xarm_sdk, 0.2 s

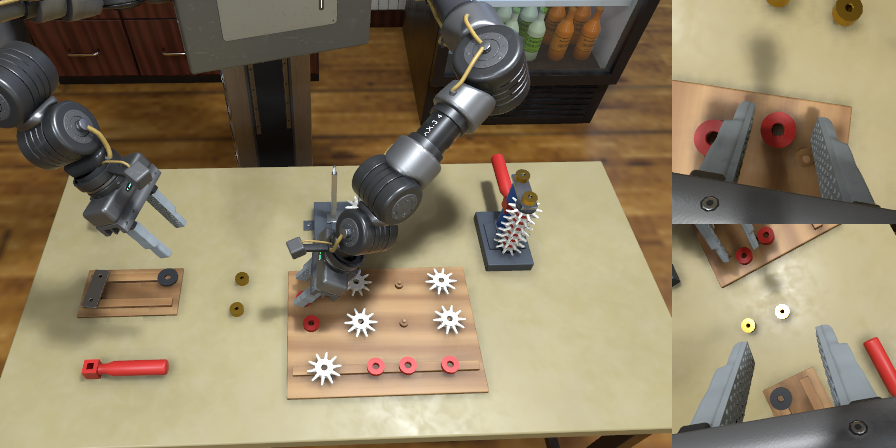R 485 -262 999, 25 43 -87, 87 -50 0, 47. L 522 -72 811, -16 -47 -87, -95 32 0, 43. Base. Camera 1020 -176 1672, -57 19 -80, 29 96 2
right.set_servo_cartesian([485.3, -262.4, 998.9, -179.9, -29.9, 60.1])
right.set_gripper_position(363)
left.set_servo_cartesian([521.8, -71.8, 811.3, 179.7, -30.1, -108.3])
left.set_gripper_position(330)
base.move(0.0, 0.0, 0.0)

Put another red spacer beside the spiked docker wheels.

right.set_servo_cartesian([485.1, -262.5, 998.8, -179.9, -29.9, 60.1])
left.set_servo_cartesian([522.5, -71.3, 810.7, 179.9, -30.0, -108.3])
base.move(0.1, 0.0, 0.0)
